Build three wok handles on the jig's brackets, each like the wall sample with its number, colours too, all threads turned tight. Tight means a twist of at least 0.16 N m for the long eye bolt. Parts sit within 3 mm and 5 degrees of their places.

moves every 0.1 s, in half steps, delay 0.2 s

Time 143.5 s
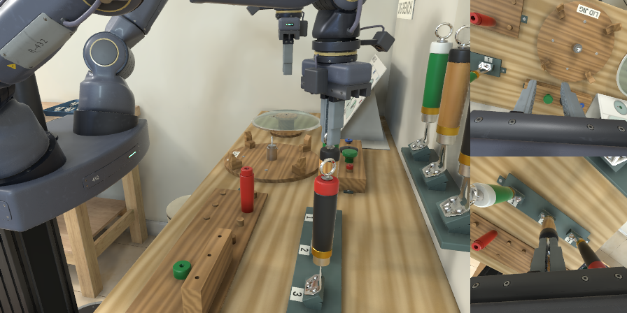C521 R538550391502600500531500405003e461485371 L533535483500600500509500600037e465459520

R496506500500616500500
R496506500500612500500
R496506500500616500500
R496506500500616500500
R496506500500612500500e503500514
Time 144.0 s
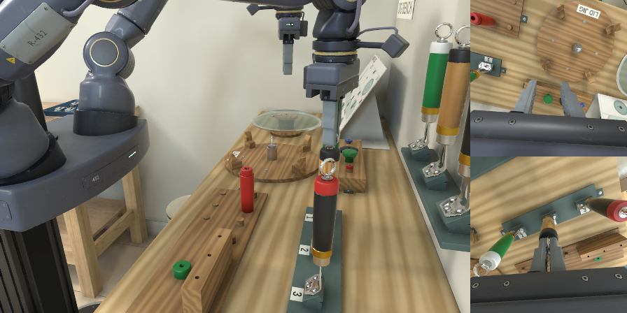C521 R538550391501600499435500424003e461483375 L533535483500600500509500600037e465459520

R496506500500612500500
R496506500500614500500
R496506500500612500500
R496506500500612500500
R496506500500614500500
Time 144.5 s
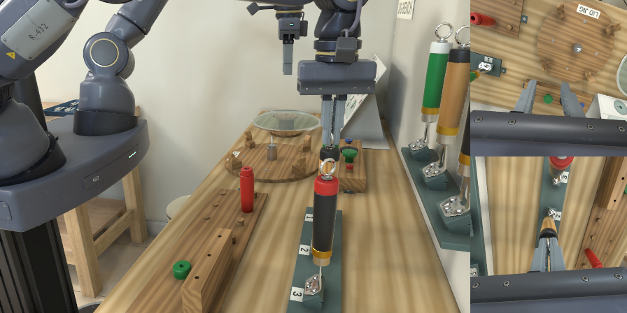C521 R537550391499600498401500516003e461482379 L533535483500600500509500600037e465460520

R496506500500616500500
R496506500500604500533e502500508
R496506500500568500500
hold
hold
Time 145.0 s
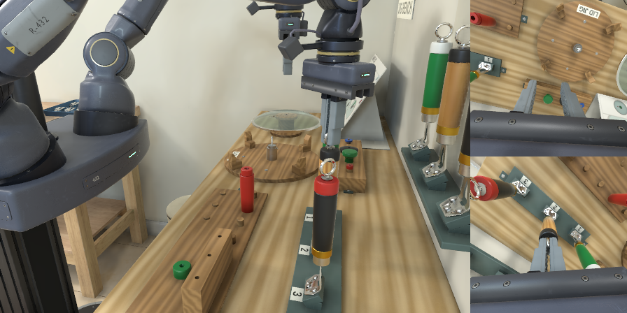C521 R537550391498600500457500590003e461480383 L533535483500600500509500600037e465460520

R498500500500502500500
hold
hold
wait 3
R496500498500454498500
R496500498500406498500
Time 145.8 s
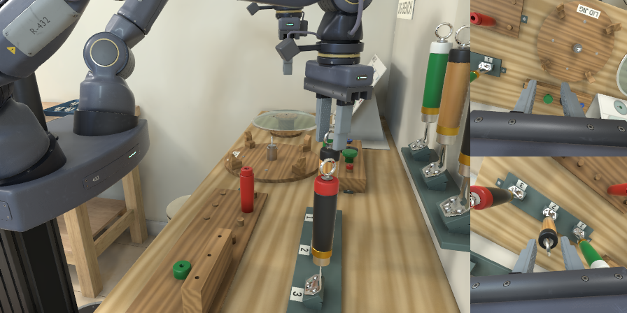C521 R537551392498600500463500593036e461481383 L533535483500600500509500600037e465459520

R496502498500388500500
R498502500500386500500
R498502500500388500500
R498500498500388500500e501508480
R498500500502388500500
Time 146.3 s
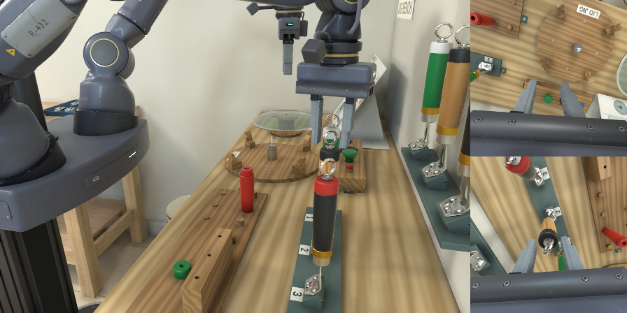C521 R537551391499600498410500543036e461481381 L533535483500600500509500600037e465459520

R496502498502388500500
R496502500500388500500
R498500500500386500500
R498500500500388500500
R496502498500386500500
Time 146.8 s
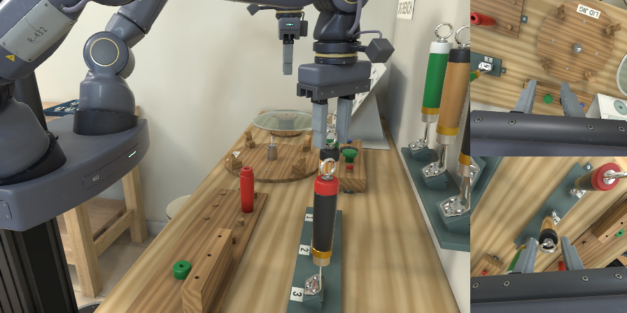C521 R538550391501600499418500443036e461482376 L533535483500600500509500600037e465459520

R496502500500386500500e503516484
R496500500500386500500
R498500500500386500500
R498500500500386500500
R496502500500386500500
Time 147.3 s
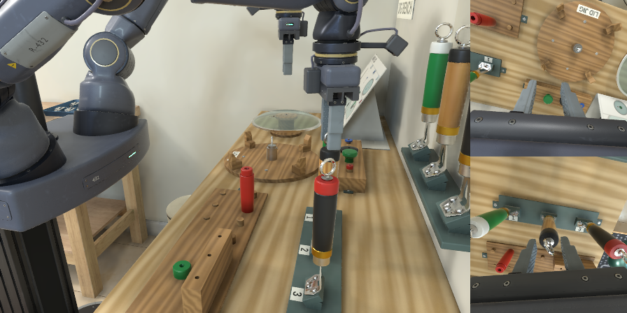C521 R537550391501600500498500400036e461485372 L533535483500600500509500600037e465459520

R496502500500386500500
R496502498500388500500
R496500498500388500500e506516494
R496500500498386500500
R498500500498388500500
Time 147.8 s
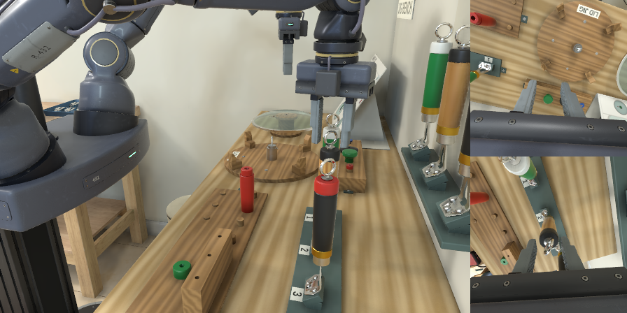C521 R537550391500600501590500457036e462488370 L533535483500600500509500600037e465459520

R496500500500386500500
R496502498500384500500
R498502498500386500500e504514494
R498500500500388500463
R496500498500388500500
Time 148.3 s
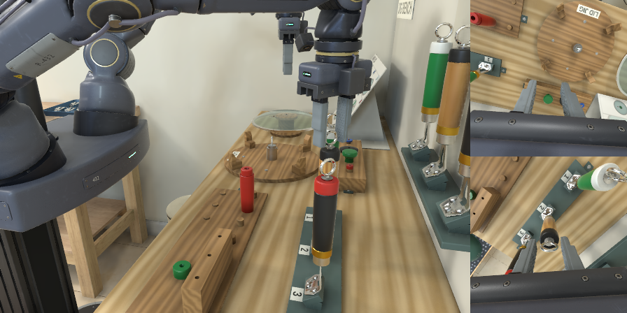C521 R537550391499600500582501557036e462491368 L533535483500600500509500600037e465460520

R496502500500394500500
R498502500500434500500
R498502500500474500500
hold
hold
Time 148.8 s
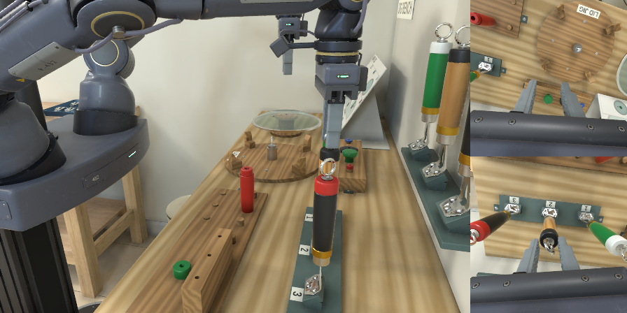C521 R537550391499600499506501600021e463493367 L533535483500600500509500600037e465459520

R496500498
hold
hold
R496500498500546498500
R496500498500592498500e500496504
R496500498498612500500
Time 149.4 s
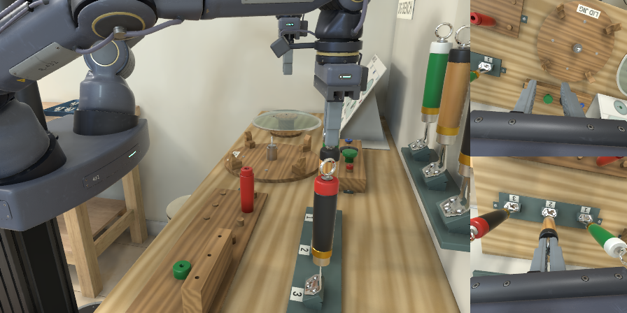C521 R537550391499600500504500600003e463493367 L533535483500600500509500600037e465459520

R496500498498614500500
R496500498498612500500
R496500498498614500500
R496500498498612500500e500494506
R496500498498614500500
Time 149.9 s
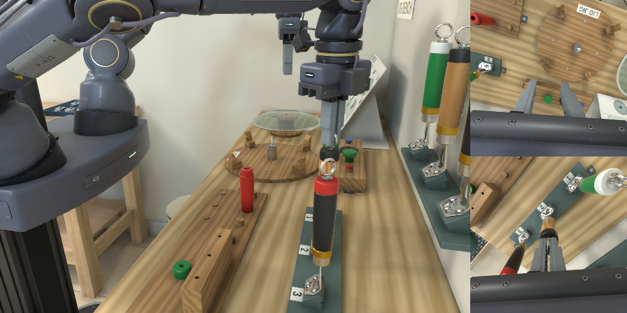C521 R537550391499600500584500554003e462491368 L533535483500600500509500600037e465459520

R496500498498616500500
R496500498500612500500
R496500498500614500500
R496500498500614500500
R496500498500612502500
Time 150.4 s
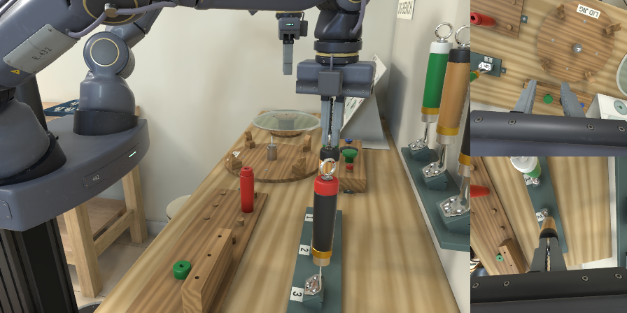C521 R538550391500600501584500446003e462488369 L533535483500600500509500600037e465459520

R496500498500612502500e502498510
R496500498500612500500
R496502498500614500500
R496502498500614502500
R496502498500614502500
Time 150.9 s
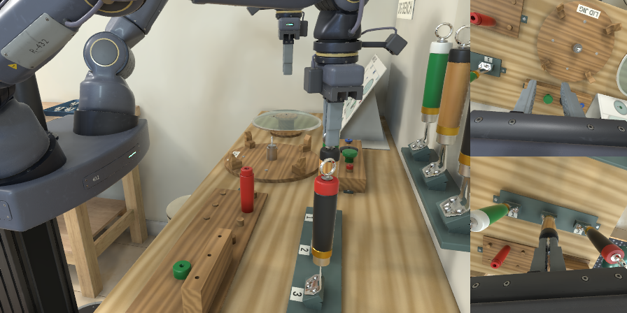C521 R538550391501600501496501400003e461485372 L533535483500600500509500600037e465459520

R496502498500614500500
R496502498500614500500
R496502498500612500500e501496512
R496502498500612500500
R496502498500614500500
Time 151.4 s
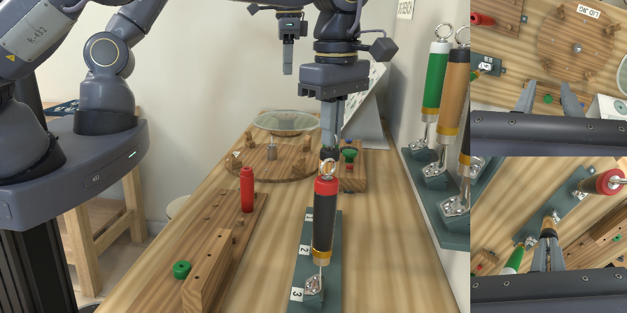C521 R538550391501600500412500453003e460482376 L533535483500600500509500600037e465459520

R496502498500612500500
R496502498500614500500
R496502498500612500500
R496502498500612500500e499498512
R496502498500604498533
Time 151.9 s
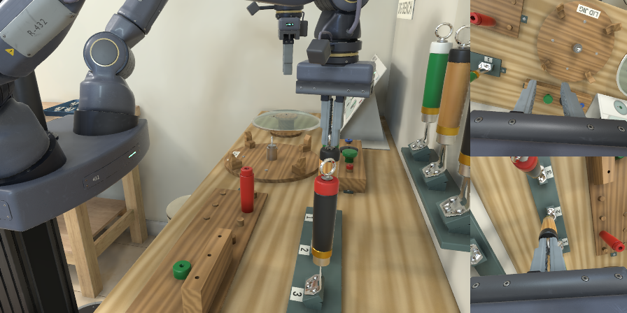C521 R537550391500600499416500553003e460480380 L533535483500600500509500600037e465459520

R496502498500568498500
R496502498500526500500
R496502498500504500500
hold
hold
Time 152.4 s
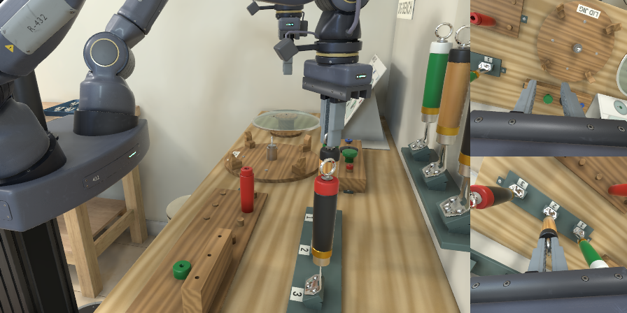C521 R537550391500600500462500592007e460480382 L533535483500600500509500600037e465459520

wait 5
R498500500
hold
hold
hold
R498502500500454500500
R498502500500408500500
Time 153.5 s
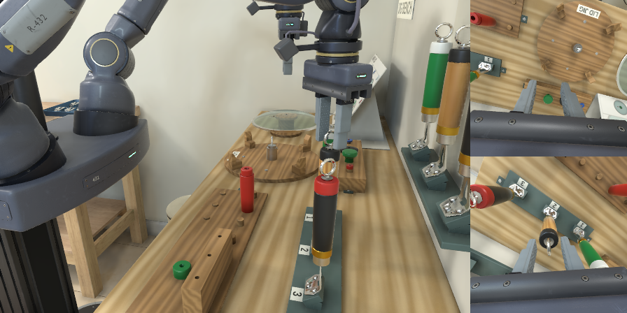C521 R537550391500600500461500592036e460480382 L533535483500600500509500600037e465459520

R496500498500388500500
R496500498500386500500
R496502500500388500500e501510480
R498502500500386500500
R498502500502388500500
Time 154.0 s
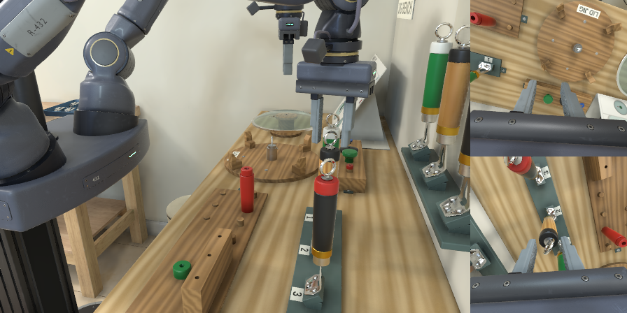C521 R537550391500600499409500542036e460480380 L533535483500600500509500600037e465459520

R496502500502388500500
R496500500500386500500
R496500500500386500500
R498502500500388500500
R498502498500386500500e505516486
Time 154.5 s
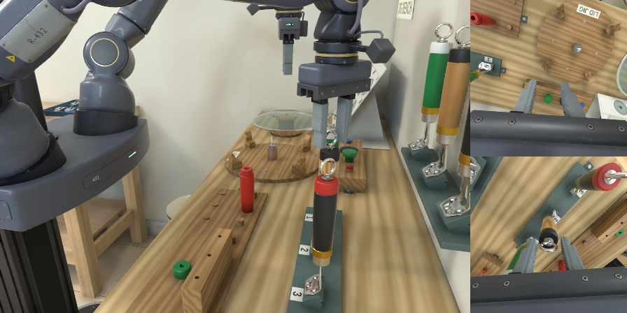C521 R537550391500600500419500442036e461483375 L533535483500600500509500600037e465459520

R498500498500386500500
R496500498500386500500
R496502500500386500500
R496502500500386500500
R498502500500386500500
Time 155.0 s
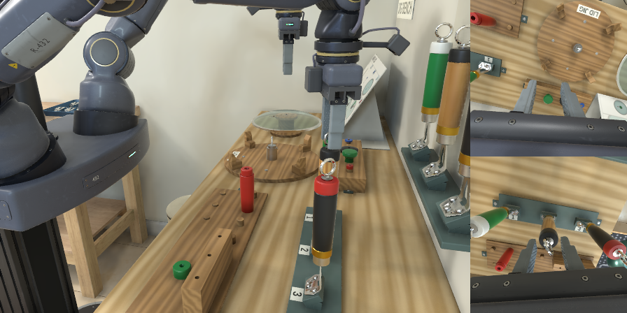C521 R538550391500600500509500400036e461486372 L533535483500600500509500600037e465459520

R498500500500388500500e504516492
R496502500500386500500
R496502498500386500500
R496502500500386500500
R498500500500388500500
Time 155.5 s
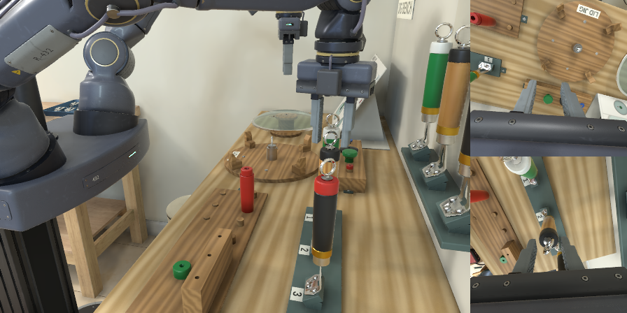C521 R538550391500600500591501458036e462489370 L533535483500600500509500600037e465459520

R498500500500386500500
R496502500500388500500e504514494
R496502498500384500500
R496502498502384500463
R498500500502388500500
